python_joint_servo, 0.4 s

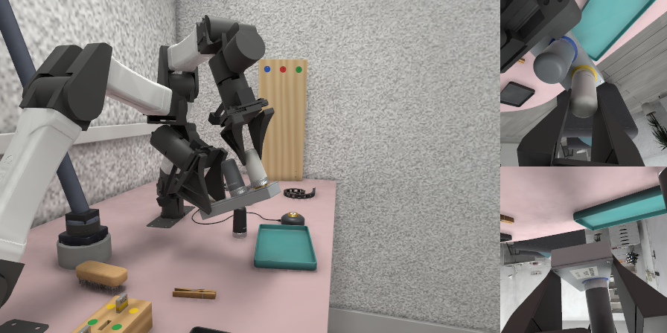R joints 79 34 72 77 147 91, 254 78 110, 82 -19 -54, 20 98 -4, 64. L joints 47 10 73 75 101 -14, 330 75 217, 39 -13 -91, 80 53 27, 31. Camera 455 -573 317, -19 97 -18, 98 19 2
right.servo_j([1.381, 0.592, 1.261, 1.350, 2.568, 1.592])
right.gripper.move(0.064)
left.servo_j([0.818, 0.171, 1.277, 1.317, 1.766, -0.250])
left.gripper.move(0.031)

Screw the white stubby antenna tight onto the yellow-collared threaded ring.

right.servo_j([1.381, 0.592, 1.261, 1.350, 2.568, 1.594])
right.gripper.move(0.053)
left.servo_j([0.904, 0.098, 1.412, 1.279, 1.797, -0.993])
left.gripper.move(0.021)
